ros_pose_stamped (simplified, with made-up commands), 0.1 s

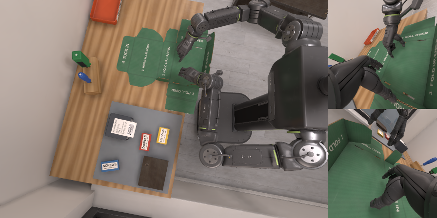R 456 -266 858, 2 2 -100, 57 82 3, 43, tips 13 2 105, 13 78 106, 5 37 63, -8 33 56, -18 33 50. L 428 -124 929, 1 -1 -100, -74 67 -1, 78, tips 13 5 105, 17 -85 106, 3 -87 105, -10 -87 103, -23 -86 87. Base. Camera 564 171 1865, -1 -13 -99, -100 -6 2
right_pose: {position: {x: 0.4564, y: -0.2664, z: 0.8580}, orientation: {x: 0.297, y: 0.955, z: 0.012, w: 0.006}}
right_gripper: {position: 0.0434}
right_thumb: {thumb_x: 0.0125, thumb_y: 0.0016, thumb_z: 0.1050}
right_index: {index_x: 0.0127, index_y: 0.0782, index_z: 0.1060}
right_middle: {middle_x: 0.0052, middle_y: 0.0368, middle_z: 0.0625}
right_ring: {ring_x: -0.0085, ring_y: 0.0334, ring_z: 0.0558}
right_little: {little_x: -0.0176, little_y: 0.0330, little_z: 0.0502}
left_pose: {position: {x: 0.4279, y: -0.1238, z: 0.9290}, orientation: {x: -0.408, y: 0.913, z: -0.005, w: 0.004}}
left_gripper: {position: 0.0785}
left_thumb: {thumb_x: 0.0126, thumb_y: 0.0052, thumb_z: 0.1048}
left_index: {index_x: 0.0175, index_y: -0.0847, index_z: 0.1057}
left_middle: {middle_x: 0.0032, middle_y: -0.0871, middle_z: 0.1054}
left_ring: {ring_x: -0.0101, ring_y: -0.0865, ring_z: 0.1026}
left_little: {little_x: -0.0235, little_y: -0.0857, little_z: 0.0868}
base: {forward: 0.0000, left: 0.0000, turn_left: 0.000}

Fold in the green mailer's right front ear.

right_pose: {position: {x: 0.4283, y: -0.3014, z: 0.8936}, orientation: {x: 0.371, y: 0.928, z: 0.038, w: 0.022}}
right_gripper: {position: 0.0418}
right_thumb: {thumb_x: 0.0128, thumb_y: 0.0016, thumb_z: 0.1048}
right_index: {index_x: 0.0127, index_y: 0.0772, index_z: 0.1052}
right_ring: {ring_x: -0.0085, ring_y: 0.0335, ring_z: 0.0557}
right_little: {little_x: -0.0172, little_y: 0.0330, little_z: 0.0501}
left_pose: {position: {x: 0.4211, y: -0.1348, z: 0.9224}, orientation: {x: -0.406, y: 0.914, z: -0.007, w: 0.004}}
left_gripper: {position: 0.0778}
left_thumb: {thumb_x: 0.0126, thumb_y: 0.0067, thumb_z: 0.1050}
left_index: {index_x: 0.0174, index_y: -0.0860, index_z: 0.1059}
left_middle: {middle_x: 0.0032, middle_y: -0.0854, middle_z: 0.1054}
left_ring: {ring_x: -0.0102, ring_y: -0.0863, ring_z: 0.1025}
base: {forward: -0.0002, left: -0.0002, turn_left: 0.000}
